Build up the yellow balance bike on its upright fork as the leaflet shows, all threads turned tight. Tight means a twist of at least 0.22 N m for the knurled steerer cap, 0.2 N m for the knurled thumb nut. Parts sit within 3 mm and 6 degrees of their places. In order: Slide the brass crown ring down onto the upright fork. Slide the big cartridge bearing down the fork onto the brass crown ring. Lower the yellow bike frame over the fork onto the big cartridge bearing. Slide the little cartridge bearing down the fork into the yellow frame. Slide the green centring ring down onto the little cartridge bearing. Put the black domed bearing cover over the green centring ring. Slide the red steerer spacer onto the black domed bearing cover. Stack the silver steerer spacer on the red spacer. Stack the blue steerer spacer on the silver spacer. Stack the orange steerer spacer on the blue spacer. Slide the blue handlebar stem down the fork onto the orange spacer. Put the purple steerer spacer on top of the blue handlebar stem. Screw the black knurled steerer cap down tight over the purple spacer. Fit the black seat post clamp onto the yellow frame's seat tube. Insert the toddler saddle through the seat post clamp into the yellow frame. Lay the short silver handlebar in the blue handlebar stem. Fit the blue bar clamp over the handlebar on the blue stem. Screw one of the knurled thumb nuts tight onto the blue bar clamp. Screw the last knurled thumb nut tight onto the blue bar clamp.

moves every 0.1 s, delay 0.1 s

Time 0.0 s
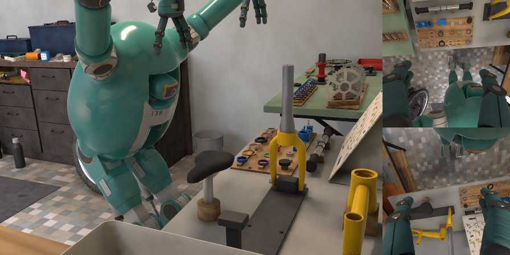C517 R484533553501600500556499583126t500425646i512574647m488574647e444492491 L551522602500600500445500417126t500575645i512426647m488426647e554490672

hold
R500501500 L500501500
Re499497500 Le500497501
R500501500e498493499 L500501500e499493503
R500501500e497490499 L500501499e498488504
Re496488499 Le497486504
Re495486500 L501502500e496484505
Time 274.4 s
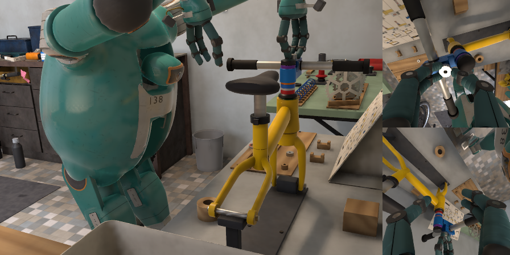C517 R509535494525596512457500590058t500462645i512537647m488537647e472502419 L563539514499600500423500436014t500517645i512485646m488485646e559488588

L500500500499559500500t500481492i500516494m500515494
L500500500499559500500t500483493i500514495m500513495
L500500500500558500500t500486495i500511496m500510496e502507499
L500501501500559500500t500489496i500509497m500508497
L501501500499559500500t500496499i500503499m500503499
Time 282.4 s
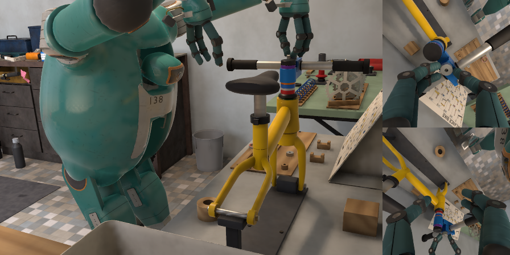C517 R509535494525596512457500590058t500462645i512537647m488537647e472502419 L564538514499600500459500591023t500522645i512481646m488482645e561494587

L500499500500467500500t500501501
L499499500500454500500i500499500
L499499499501447500500e497490501
L500499499501445500500i500499500
L500499499500445500500
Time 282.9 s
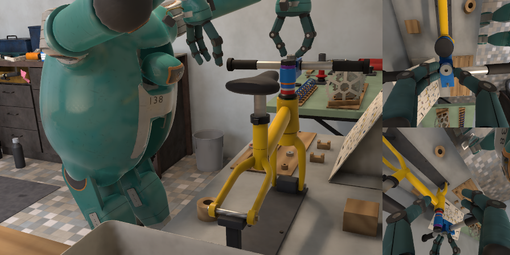C517 R509535494525596512457500590058t500462645i512537647m488537647e472502419 L564537514499600500411499546026t500522646i512479646m488480646e560492587

L500500499500444500500
L500500499500444500500m500499500
L500500499500445500500e496490501
L500500499500445500500
L501500499501445501500
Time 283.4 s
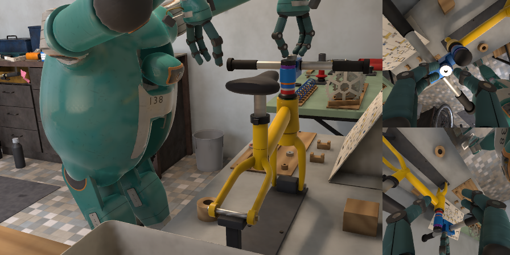C517 R509535494525596512457500590058t500462645i512537647m488537647e472502419 L564537513500600500416500446026t500522646i512479646m488479646e559488588

L501502499501445501500
L501500500500445500500
L501500501500445500500e496490501
L501500500500445500500
L501500500501445500500
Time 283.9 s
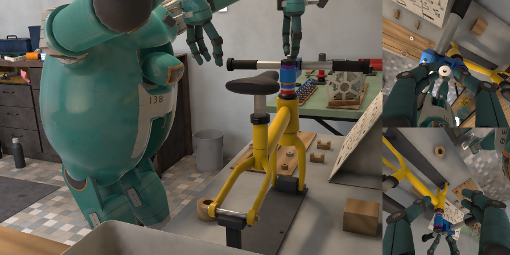C517 R509535494525596512457500590058t500462645i512537647m488537647e472502419 L564537513499600500505500400027t500522646i512479646m488479646e557483588

L501500500501445500500
L501500501500445500500
L500500501500445500500e495490502
L500500501500445501500
L500500501501445500500
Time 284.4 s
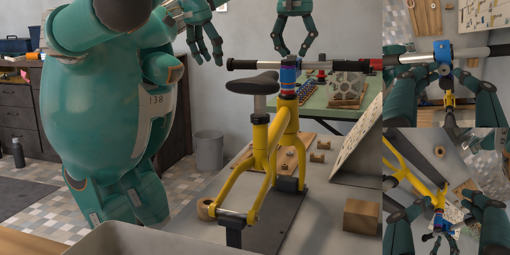C517 R509535494525596512457500590058t500462645i512537647m488537647e472502419 L565537514500600500588500453027t500522646i512479646m488479646e555479588

L500501501501444500500
L500500501500444500500e493487499
L500500501500445500500
L499501501500445500500
L499503500501445501500t500495500i500505500m500508500
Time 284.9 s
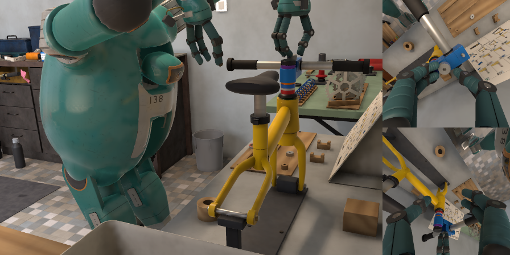C517 R509535494525596512457500590058t500462645i512537647m488537647e471502419 L565537514500600500585500553027t500522646i512479646m488479646e552473588

L499501500501445501500m500509500
L499501500500457500500t500494500i500505500m500504500
L499500500500479500500t500494500i500501500m500504500
Lt500495498i500503499m500502499
Lt500490495i500507497m500507497
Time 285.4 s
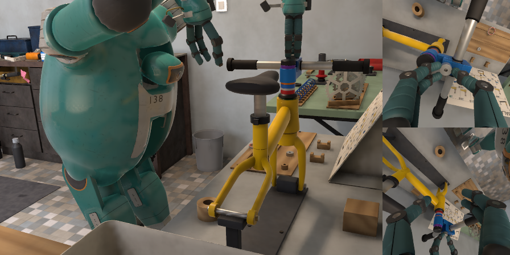C517 R509535493525596512457500590058t500462645i512537647m488537647e471502419 L564538514500600500522500598018t500518646i512483647m488485647e550470587

Lt500486494i500511496m500511496
L500500500500507500500t500487494m500510496
L500500500500519500500t500487495
L500500499499533500500i500510497
L501500499499546500500e504507503
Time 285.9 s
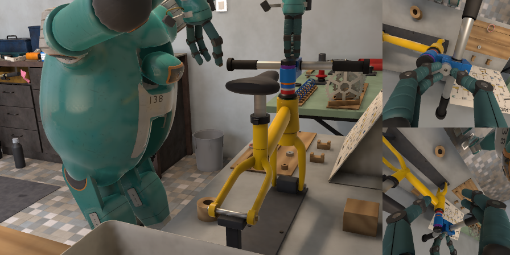C517 R509535494525596512457500590058t500462645i512537647m488537647e471502419 L564538514499600500533500594014t500516645i512484646m488486646e550471587

L501500499499553499500
L501500499500555499500
L501501500500556500500t500492497i500508497m500504499
L501501500500555500500t500497499i500505498m500501500
L501502500500555500500e504508502
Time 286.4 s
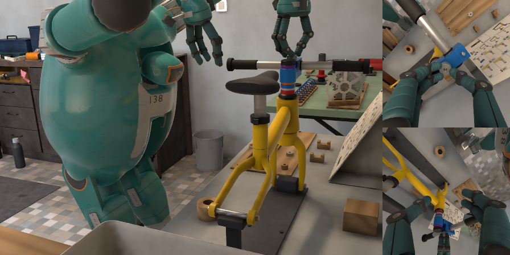C517 R509535493525596512457500590058t500462645i512537647m488537647e471502419 L564537514500600500596500527012t500515645i512483646m488488645e553476588

L501502500500555500500t500498499
L501502500500555500500i500506498
L501502500499555500500
L501502500499555499500i500507498e503506500
L501502500500555499500
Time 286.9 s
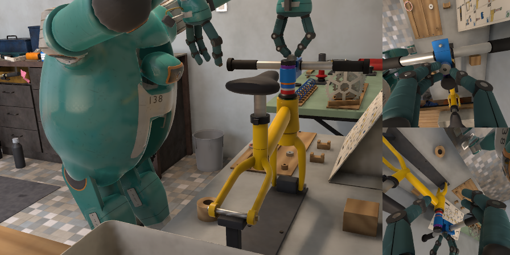C517 R509535494525596512457500590058t500462645i512537647m488537647e472502419 L564537513499600500571501430013t500515644i512483646m488487646e556481588

L502502500500555499500
L502502500499555500500
L502502500499555500500
L502502500499555499500e503507500
L502502499499556499500
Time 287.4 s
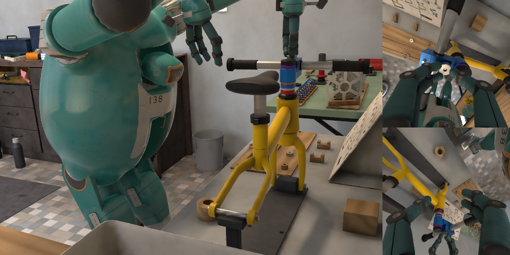C517 R509535494525596512457500590058t500462645i512537647m488537647e472502419 L563537514499600500476500403013t500515644i512483646m488487646e558485588

L502502499500555499500
L502502499500555500500i500505499
L501502499499556500500e502506500
L501502499499556500500
L501502499499556500500
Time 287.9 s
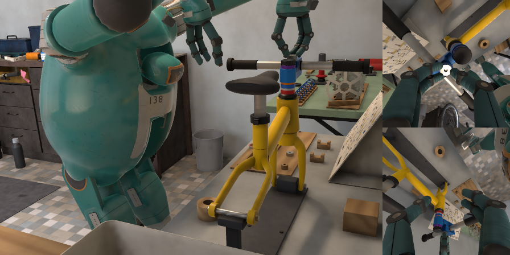C517 R509535494525596512457500590058t500462645i512537647m488537647e472502419 L563537514499600500404499472012t500516645i512486646m488487645e559489588

L501502500500555500500t500496499i500502499
L501502500500555499500e502506500
L501502500499556500500t500498500i500501500
L501502500499556500500t500499500i500500501m500499500
L501502500500543500500t500501500i500498500m500498500
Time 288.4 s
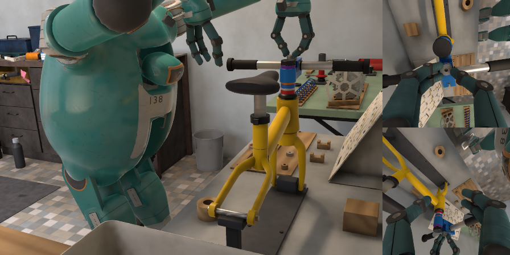C517 R509535494525596512457500590058t500462645i512537647m488537647e472502419 L564537514499600500428500569012t500516645i512486646m488488645e561493588

L501502500500521500500t500503500i500497500m500496500
Lt500504500i500496500m500495501
Lt500504500i500496500m500496500
hold
hold
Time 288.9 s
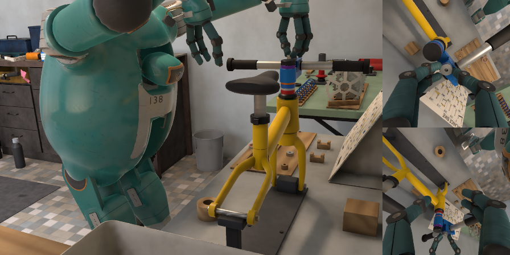C517 R509535493525596512457500590058t500462645i512537647m488537647e472502419 L564538514499600500460500592019t500520645i512483646m488484646e561495587

L499500500500487500500i500498500m500497500
L499500499501472500500m500497501e498493500
L500499499501459500500t500501500i500498500m500497501
L500498499500450500500
L500499499500446500500
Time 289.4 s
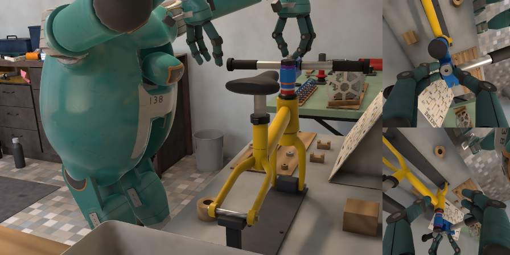C517 R509535494525596512457500590058t500462645i512537647m488537647e472502419 L564538514499600500436499576024t500521645i512480646m488480646e561493587

L499499499500445500500
L499499499500444500500e497490500
L500500499500445500500
L501500499500445500500
L501500499500445501500
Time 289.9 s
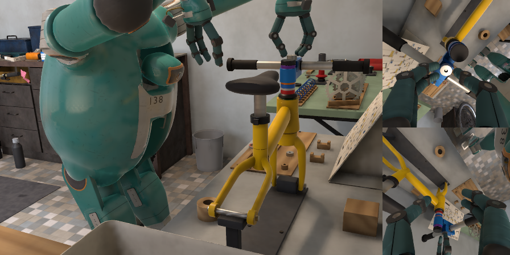C517 R509535494525596512457500590058t500462645i512537647m488537647e472502419 L564537514500600500403500474026t500522645i512479646m488479646e559489588

L500500500501445501500e496490500
L500500500501445500500
L501500499500445500500
L501501500500444500500
L501500500500445500500
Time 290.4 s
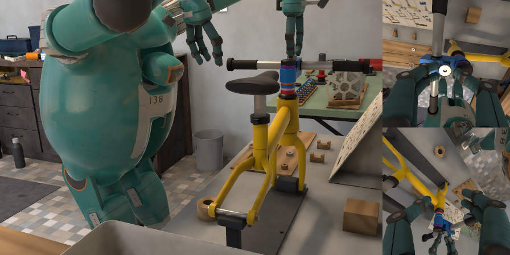C517 R509535494525596512457500590058t500462645i512537647m488537647e472502419 L564537513500600500463500407026t500522645i512479646m488479646e558485588

L501500500501445500500e496491500
L501500500501445501500
L501500500500445500500
L501500501500445500500
L500500501500445500500e495490501
